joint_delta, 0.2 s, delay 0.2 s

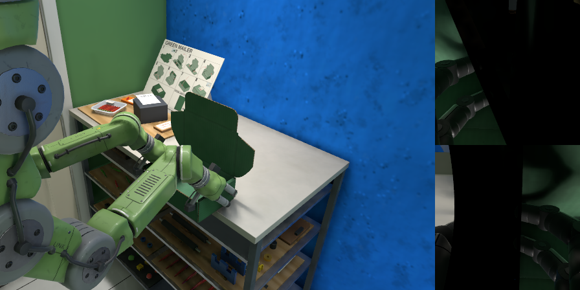R joints -15 -13 38 75 3 -70 -53, 609 -116 850, 68 -7 -73, 2 100 -7, 3, tips 18 -5 144, 18 15 141, -18 14 145, -18 -5 145. L joints -13 -14 38 77 10 -70 -55, 603 114 853, 67 -1 -75, -1 100 -2, 36, tips 18 17 146, 18 -35 146, -18 -22 146, -18 17 146. Torso joints 736. Base. Camera -6 -597 1459, 66 57 -49, 68 -73 6

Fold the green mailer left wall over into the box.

R501501499497502499500497t499514493i501480489m501474487r501528482 L501499500501496501497464t500477489i500533491m500534485r500467482 B500500500
